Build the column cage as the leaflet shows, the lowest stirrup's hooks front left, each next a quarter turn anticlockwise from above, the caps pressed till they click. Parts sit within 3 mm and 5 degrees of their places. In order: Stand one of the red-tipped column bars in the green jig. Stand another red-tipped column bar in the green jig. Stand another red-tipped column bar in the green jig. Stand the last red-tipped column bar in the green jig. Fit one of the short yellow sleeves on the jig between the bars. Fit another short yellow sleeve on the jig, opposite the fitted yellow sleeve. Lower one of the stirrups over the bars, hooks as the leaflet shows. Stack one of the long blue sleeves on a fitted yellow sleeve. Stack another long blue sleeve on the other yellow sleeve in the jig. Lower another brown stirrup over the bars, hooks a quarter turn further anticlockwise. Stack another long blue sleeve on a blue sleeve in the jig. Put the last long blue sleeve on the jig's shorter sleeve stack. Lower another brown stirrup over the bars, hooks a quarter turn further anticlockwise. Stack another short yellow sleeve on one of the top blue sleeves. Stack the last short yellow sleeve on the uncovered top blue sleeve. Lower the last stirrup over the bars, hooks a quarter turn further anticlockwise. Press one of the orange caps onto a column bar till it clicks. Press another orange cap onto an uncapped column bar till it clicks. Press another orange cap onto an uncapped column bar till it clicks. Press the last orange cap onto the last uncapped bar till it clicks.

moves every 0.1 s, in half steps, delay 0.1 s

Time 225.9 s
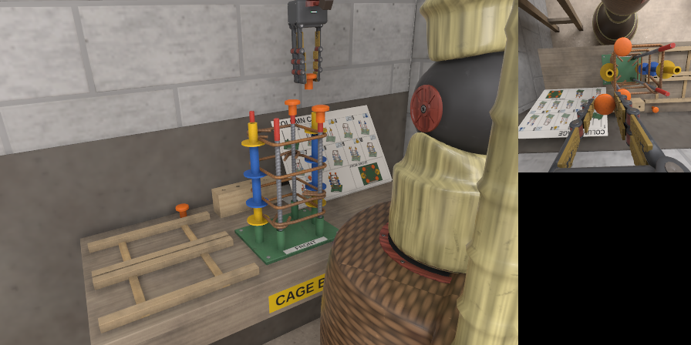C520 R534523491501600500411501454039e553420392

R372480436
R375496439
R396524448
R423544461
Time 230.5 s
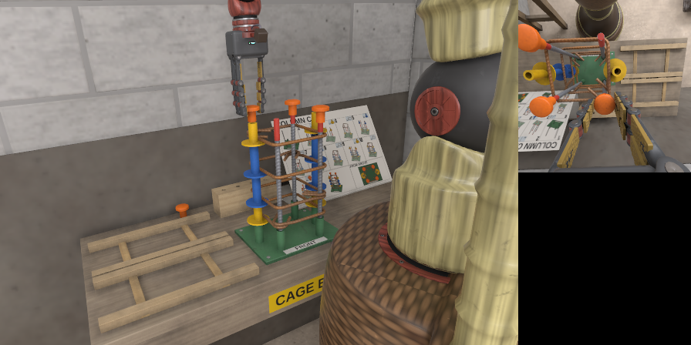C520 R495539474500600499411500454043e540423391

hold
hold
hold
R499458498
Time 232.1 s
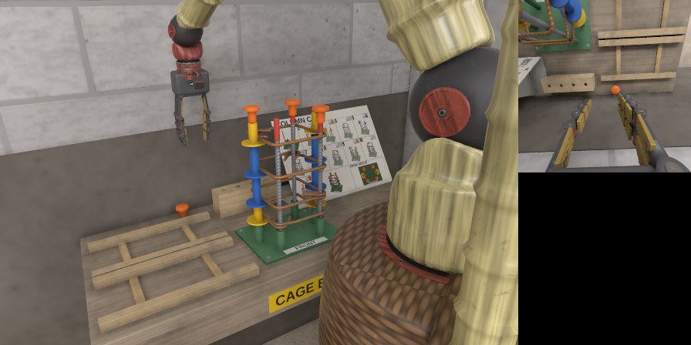C520 R451563495494599512411500455055e515444412

R431620533509498507500
R447628525508500505500
R462632517
R476624509
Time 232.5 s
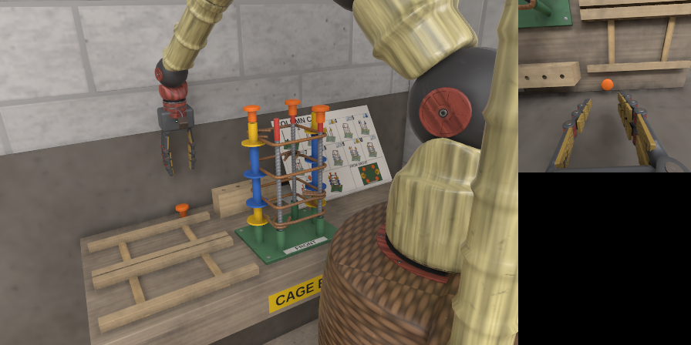C520 R438588502492598516411500455055e503462420

R489608504503498503500
R498582501
R503556497503500503500
R501526497
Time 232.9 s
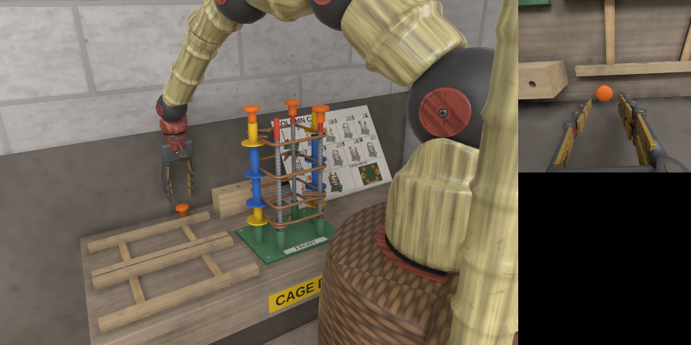C520 R435608503491598517411500454055e497477425

R501508497
hold
hold
hold
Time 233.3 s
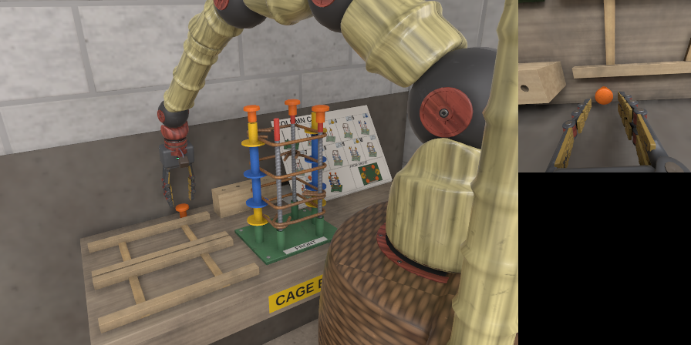C520 R435611503491598518411500455055e497479426

hold
hold
R504496499
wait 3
R501518502
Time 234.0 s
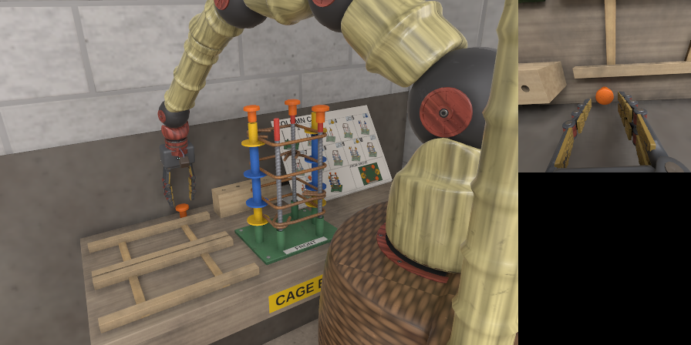C520 R435611503491598518411500455055e497479426

R501538504500500500460
R501548502500500500460
R501532502500500500460
R502514499
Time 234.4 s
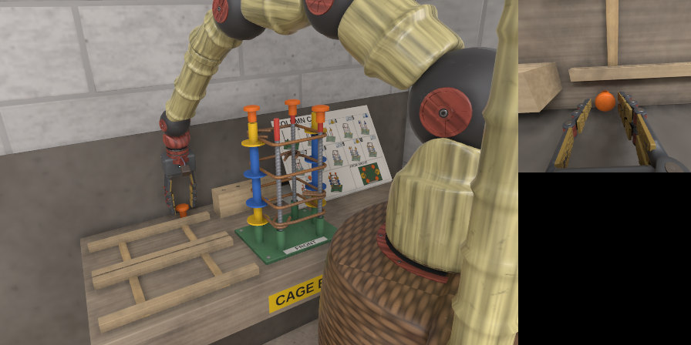C520 R435618503491598518411500455055e496485427

hold
R501496497501500502460
R501496497501500502460
R501498497500500500460
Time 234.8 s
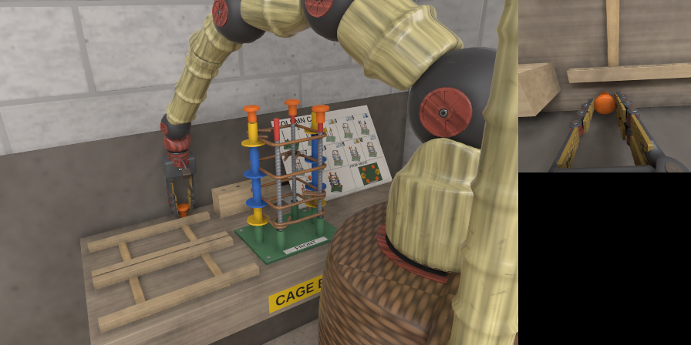C520 R435620504490598518411500455040e495486428

hold
hold
R503462497
R507422495
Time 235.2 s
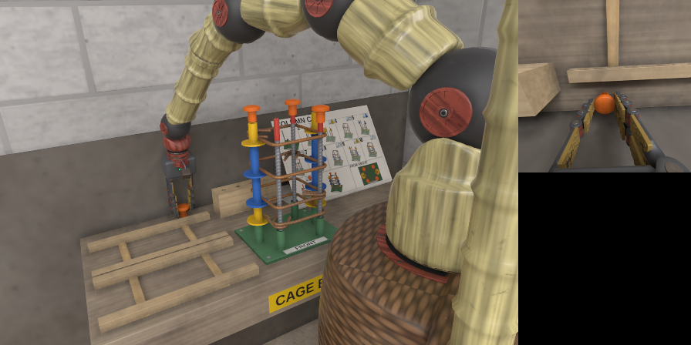C520 R435620503491598518411500455039e495486428

R513380490
R526368479
R538364470
R545368466
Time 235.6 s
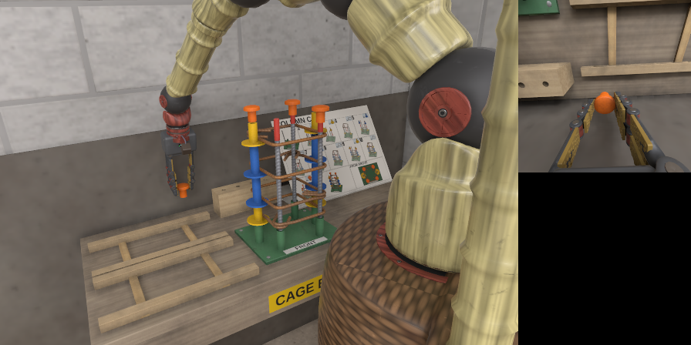C520 R439598501490598519411500454039e500471423

R550372463
R553374460
R556374457
R558374456
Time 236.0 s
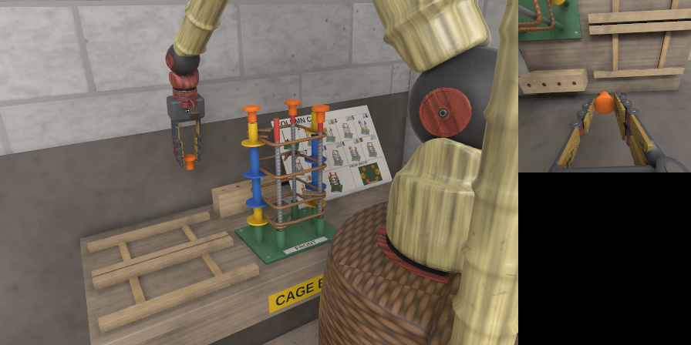C520 R448573493490598519411499454039e510450413

R557374454
R557376454
R561380453
R567384451
